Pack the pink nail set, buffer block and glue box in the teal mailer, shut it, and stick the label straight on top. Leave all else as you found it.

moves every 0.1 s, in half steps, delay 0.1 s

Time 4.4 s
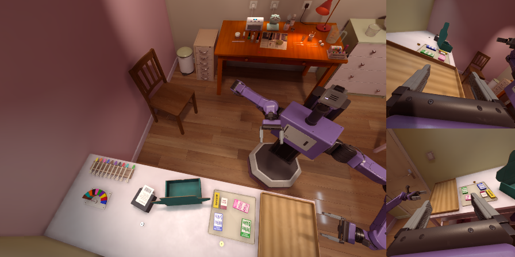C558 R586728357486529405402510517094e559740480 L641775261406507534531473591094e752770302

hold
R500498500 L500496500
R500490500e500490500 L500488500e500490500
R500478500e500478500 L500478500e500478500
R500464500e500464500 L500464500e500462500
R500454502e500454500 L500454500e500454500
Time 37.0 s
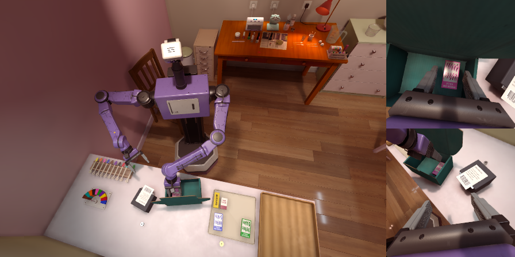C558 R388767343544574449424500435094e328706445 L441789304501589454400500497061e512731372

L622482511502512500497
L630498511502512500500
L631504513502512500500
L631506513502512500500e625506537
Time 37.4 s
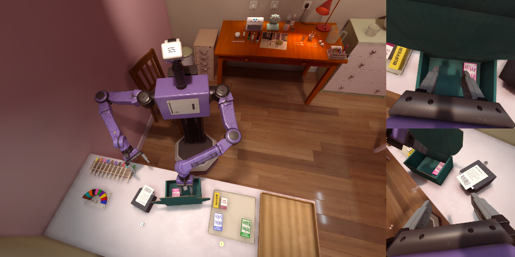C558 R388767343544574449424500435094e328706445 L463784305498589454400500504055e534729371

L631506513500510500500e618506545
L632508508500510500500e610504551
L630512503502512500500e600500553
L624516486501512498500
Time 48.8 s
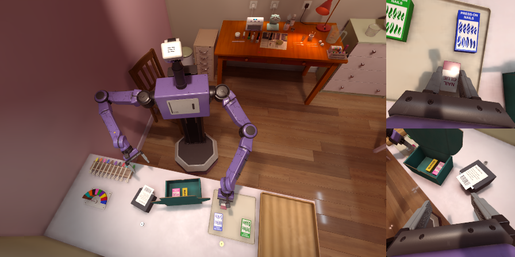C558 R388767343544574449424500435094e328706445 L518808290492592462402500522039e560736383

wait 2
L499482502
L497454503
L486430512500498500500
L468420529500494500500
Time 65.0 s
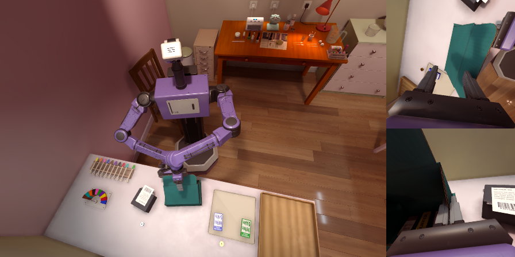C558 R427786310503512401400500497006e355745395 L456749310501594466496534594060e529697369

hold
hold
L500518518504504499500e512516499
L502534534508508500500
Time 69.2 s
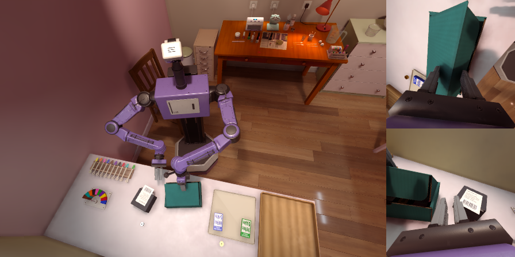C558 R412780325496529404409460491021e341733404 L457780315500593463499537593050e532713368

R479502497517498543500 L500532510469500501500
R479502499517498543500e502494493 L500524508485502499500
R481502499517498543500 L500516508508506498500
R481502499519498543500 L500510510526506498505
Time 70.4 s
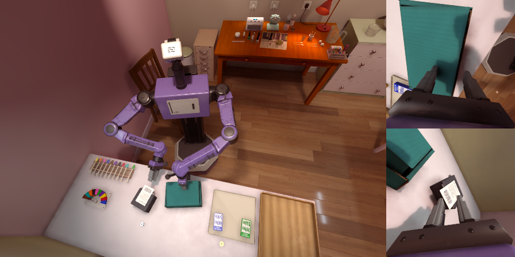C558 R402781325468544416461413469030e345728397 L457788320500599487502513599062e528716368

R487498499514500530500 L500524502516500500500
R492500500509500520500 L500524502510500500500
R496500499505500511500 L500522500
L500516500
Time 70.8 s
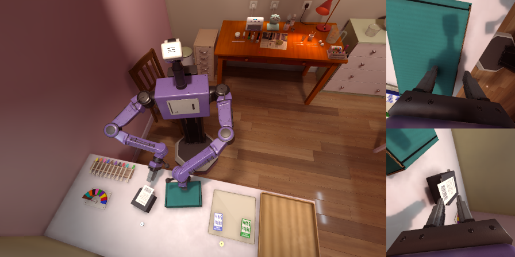C558 R399780324461544419478410462030e346727394 L457792321500600499502501600062e524719368

L500512500
hold
hold
hold
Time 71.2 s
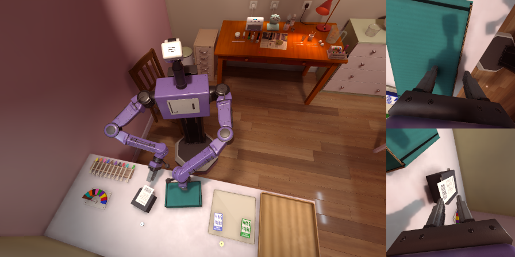C558 R399780325460544420480410461030e347727393 L457793321500600499502501600062e524719368

hold
hold
R501502496
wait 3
R497514495497500503500 L505474495503498505500
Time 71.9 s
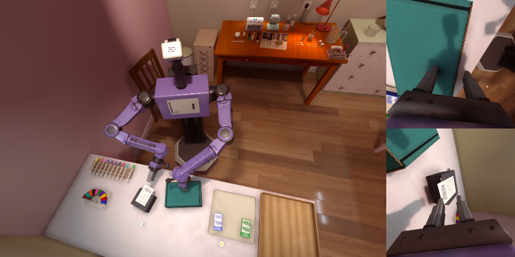C558 R399780324460544420480410461030e347727393 L457793321500600499502501600062e524719368

R493526489491500504500 L509440487503496512500
R492538485487500507500 L518424475500492525500
R493540487485500508500 L528430464497490536460e578500507
R494538485485500508500 L537446458496488542460
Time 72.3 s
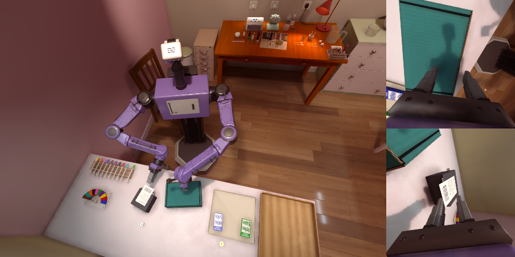C558 R398785322458539418483408465030e348729393 L458785318492600499499501600062e528717368

R494536483485498508500 L540452453497486546460
R491530480489498505500 L537456452497486546488
R488522478491500504500 L535456452495486547500
R484514477493500504500 L534456453495486547500
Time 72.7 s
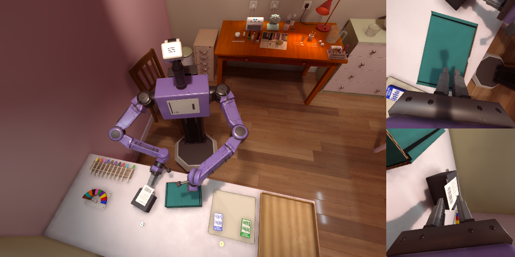C558 R397791319458530415487405473030e351733391 L465776310466594496491501600013e542720371

R486508477 L534456454495486547500
R485504475496500501500 L531464459498488540500
R487502474496500501500 L525472467498490532500
L516482480499494519500
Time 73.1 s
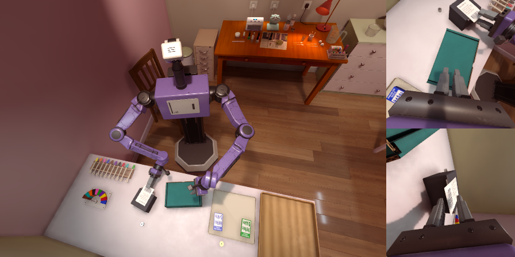C558 R394792315457527414488404476030e352733390 L470769303444582490483500599013e552725375

R496500491
hold
hold
hold
L500500500
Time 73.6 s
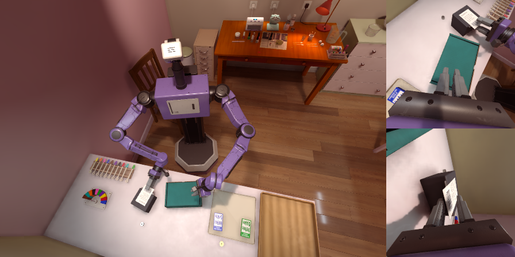C558 R394792313457526414489403477030e352734390 L472768301440579489481500598013e554726376

hold
R499500502
hold
R500500502
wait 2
R500498500500500500470
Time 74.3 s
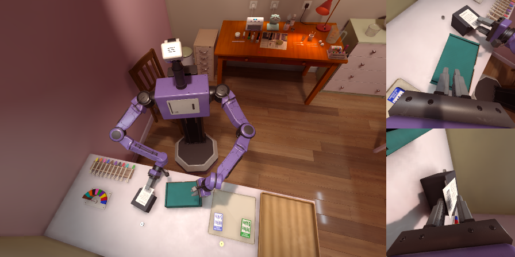C558 R394792314457526414488403477030e352734390 L472768301440579489481500598013e553726376

hold
hold
hold
R500488502e495500505
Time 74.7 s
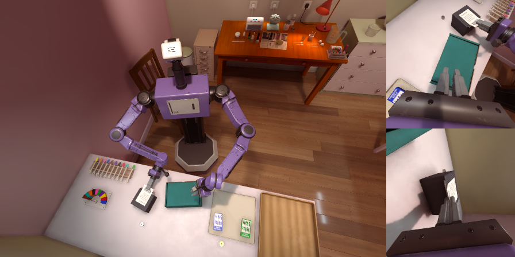C558 R393792314457526414489403477000e352733390 L472768301440579489481500598013e553726376

R501462504e486488510
R503436505e480474509
R506420507e478468510
R520422505500496500500
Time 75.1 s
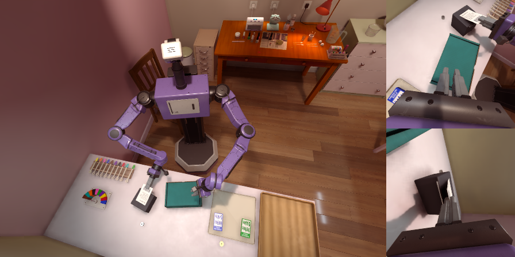C558 R394785314457526414488403477000e350732391 L472768301440579489481500598013e553726376

R544432502500490500500
R576452500500484500500
R606474496500476500500
R625490496500472500500e548514459
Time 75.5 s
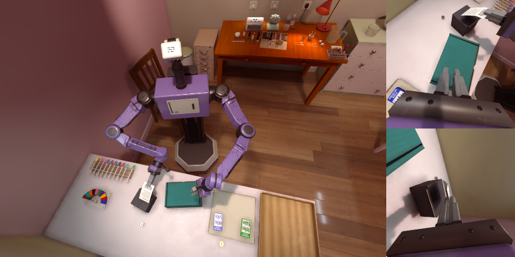C558 R402775315462526411490404476000e349727391 L472768301440579489481500598013e553726376

R635500495500468500500e554522460
R637502497500468500500e558524461
R637502497500466500500e561518462
R635502497500468500500e564520466
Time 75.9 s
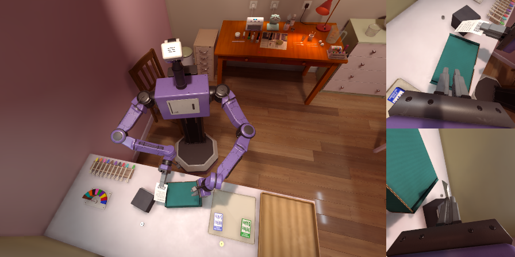C558 R424774314479526406494404474000e358730384 L472768301440579489481500598013e553726376

R633502498500468500500
R619504499500472500500
R598502498500476498500
R568502500500482498500
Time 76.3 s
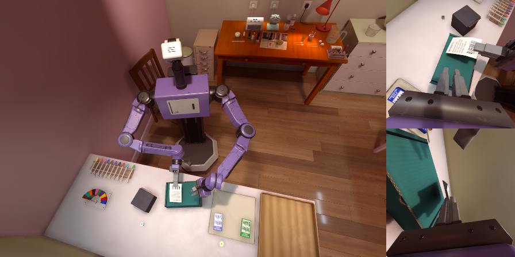C558 R446775313495526404499403474000e369733378 L472768301440579489481500598013e553726376

hold
R515500501
hold
hold
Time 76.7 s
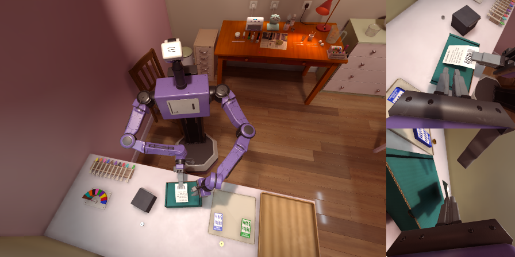C558 R453775313501526403500403474000e373734376 L472768301440579489481500598013e553726376

R500500500
R500504500 L496502501
R500524502502500501500 L482514500499500496500
R501544504504500501500 L463530501498502492500
R500556508513500501500e504522507 L444546499497502488500
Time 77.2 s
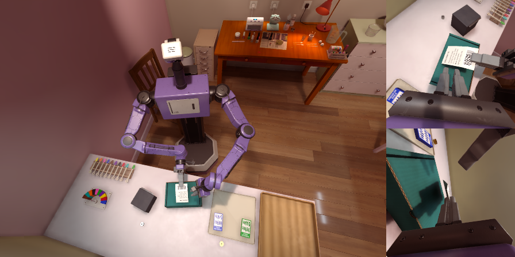C558 R453776313501526403500403474000e373734376 L471768301440579489481500598013e553726376

R499556513521500501500 L432554498499502486500
R497548513531500501500 L428558499499502486500
R499538511537500501500 L430554501499502486500
R500528506537500501500 L440548500497502488500
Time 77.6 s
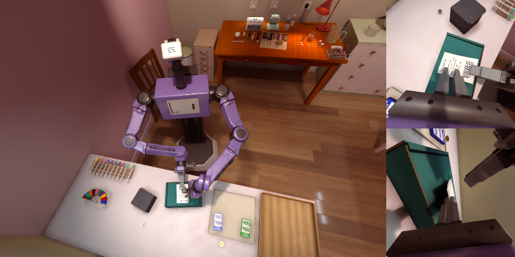C558 R453786315501538408501408462000e374737377 L459778301446584489483502599013e543727373

R501522504533498500500 L453538501498502490500
L471524501
R500506502510500500500
hold
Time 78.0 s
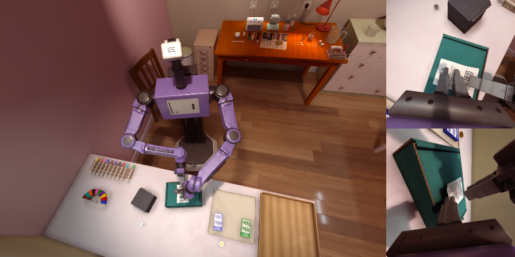C558 R453789315502553415501415447000e373736377 L452784301451586489484504599013e534728371

R502500501502500500500
hold
hold
R500500500
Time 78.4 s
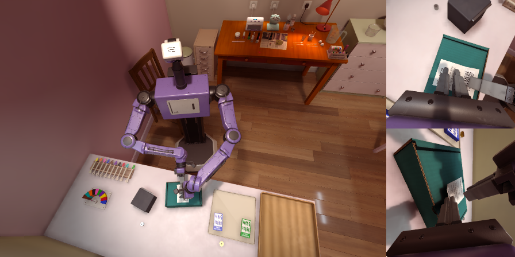C558 R453789315501554416501416446000e373736377 L451784301451586488484504599013e533729371

L498508499
L493524498
L489536497500502500500
L489540497
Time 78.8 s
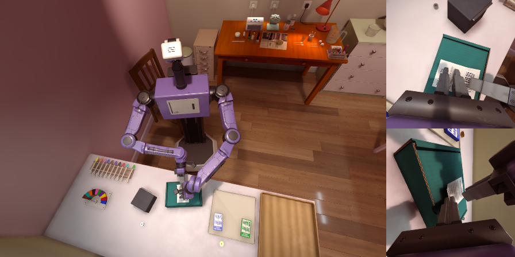C558 R453789315502554416501416446000e373736377 L451786301451586488485504599013e533729371

L491534498
L496522499
R500500500500500500513 L498512500
R500498500
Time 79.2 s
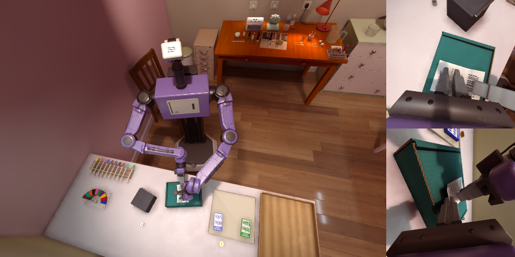C558 R453789315502554416501416446000e373736377 L450791301450586489485504599013e529731371

hold
hold
R499494515
R499478535
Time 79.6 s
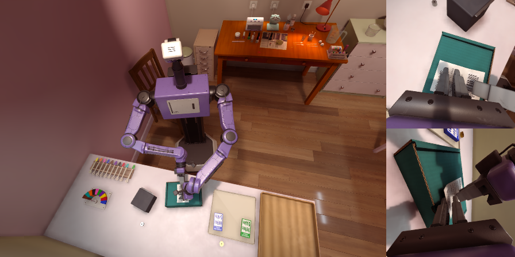C558 R453789316502554416501416446013e373736377 L450791301450586489485505599013e529731371

R481466548500494500500e464484511 L502504500
R455462544502486501500e427478530 L508490500
R422466526502474501527 L523484501
R397472507502464501500 L537484501
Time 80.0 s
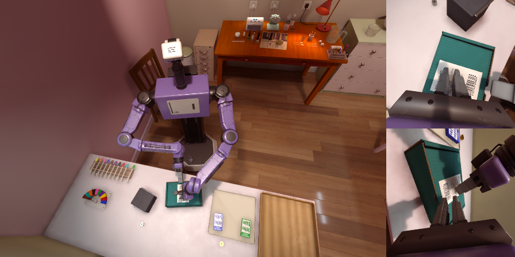C558 R449784323505555417504416445019e368733379 L450790301451586489485504599013e530731371

R380478497504458501500 L540498502
R374480492504456501500 L527516501
R383480492504458499500 L510524500
R399484492504464499500 L501520498
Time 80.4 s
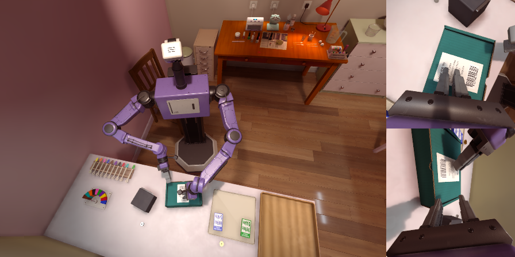C558 R429780323524557421518418446040e345725395 L456790301451586489485504599013e535731372

R429488495501474498500 L500504502
R460494496 L504490509
L505486528e535502508
L504486550e551508514
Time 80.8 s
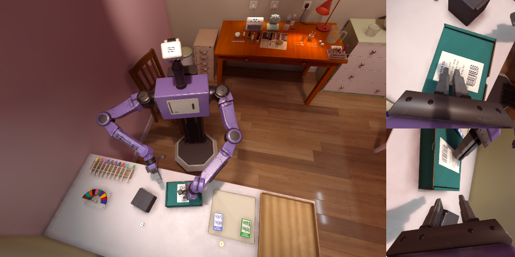C558 R417778322536557426525418448040e335718409 L456790302451586489485504599013e536731372

L498500560
L495518547
L493526522
hold
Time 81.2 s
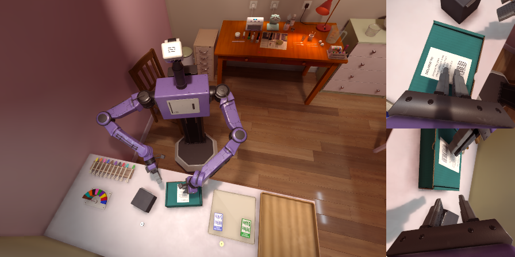C558 R417778322536557426525418448040e335718410 L456791310451586488485505599013e543733374

L496504501
L499492502
L488484503
L469484501
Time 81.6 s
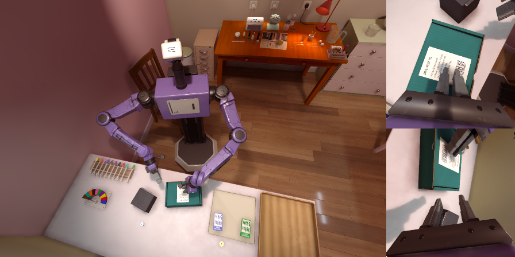C558 R417778322536557426525418448040e335718410 L456791310451586489485504599013e543734374

L461498499
L465516499
L479524497
L491518498
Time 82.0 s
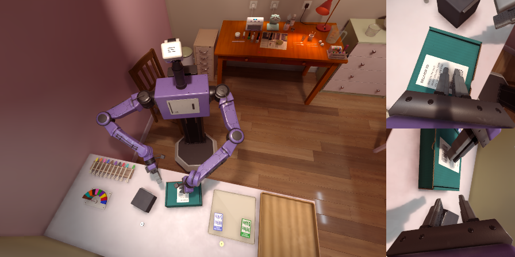C558 R417778322536557426525418448040e335718410 L450791310451586489485504599013e539733373

L498504500
L500490502
L490484500
L471484499
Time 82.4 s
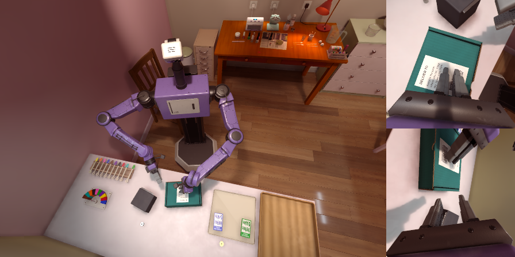C558 R417778322536557426525418448040e335718410 L449791310451586489485504599013e538733373

L461498501
L467518500
L479524499
L491520498
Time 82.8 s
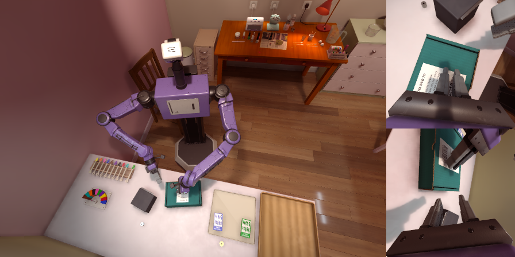C558 R417778322536557426525418448040e335718410 L444791310451586489485504599013e534733372

L501504498
L506490492
L508484475
L507482447
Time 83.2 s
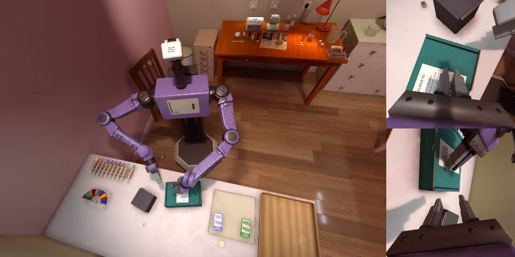C558 R417778322536557426525418448040e335718410 L443791310451586489485504599013e532733372

L502496442
L495512456
L492522477
hold
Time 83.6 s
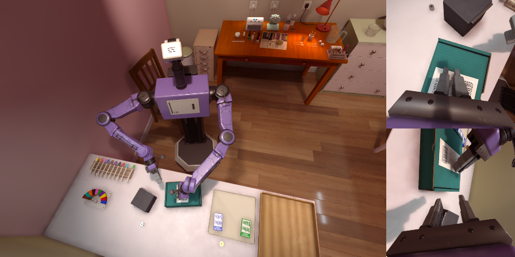C558 R417778322536557426525418448040e335718410 L444790301451586489485504599013e525731371

hold
hold
hold
hold
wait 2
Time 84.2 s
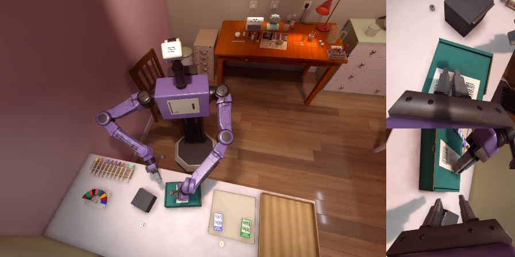C558 R417778322536557426525418448040e335718410 L443791301450586489485504599013e523731371

R499502496
hold
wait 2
L511480503500498500500
L525452508500496500500
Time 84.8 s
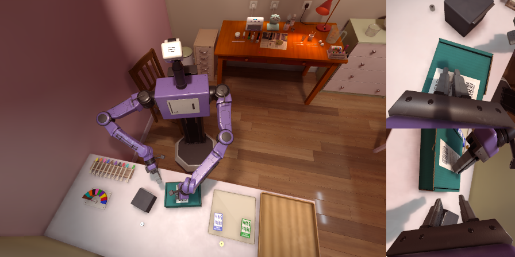C558 R417778322536557426525418448040e335718410 L443791301450586489485504599013e523731371

L558438517500492502500
L588444530503490503537
L611458538503486503500
L618466543503486503500e631498539
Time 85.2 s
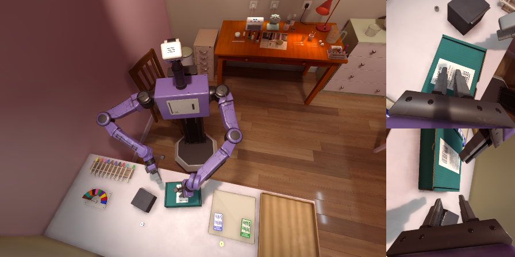C558 R417778322536557426525418448040e335718410 L453782304450586487481504598034e536729371

L620470542505486503500e623498548
L620470542505486503500
R500500500 L615470541505486503500
L611472540504486501500
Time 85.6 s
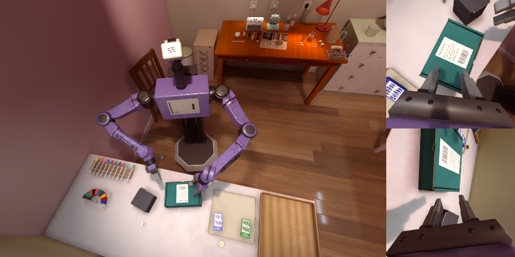C558 R417779322536557426525418448040e335718410 L473776310450585484472502596050e557728378

L595476534502488501500
L577482526502490501500
L546490518
hold
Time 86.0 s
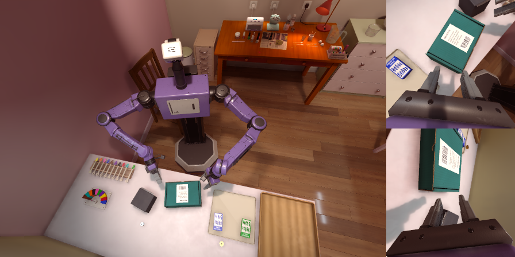C558 R417778322536557426525418448040e335718410 L489773316450585481465501594050e571726388

L505498503
hold
hold
hold
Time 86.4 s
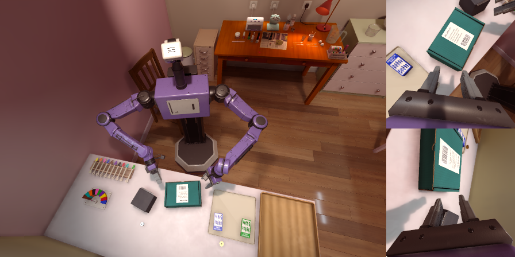C558 R417778322536557426525418448040e335718410 L490772316450585481465500594050e573725389

hold
hold
hold
hold
